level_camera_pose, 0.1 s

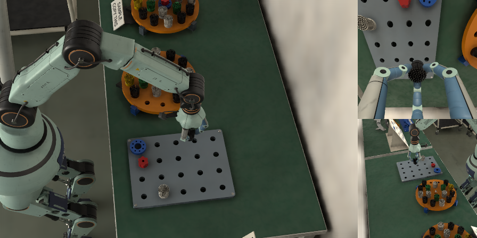R 75 1501 890, 1 100 0, 40 0 92, 27, tips 0 -21 145, 18 11 146, -19 11 145. Base. Camera 1649, 2 85 53, 100 -3 0
R519875473501600500540500592027t500500500i500500500m500500500 B500500500

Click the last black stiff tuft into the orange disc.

R510875483501600501546499589012t500527484i466480474m534480475
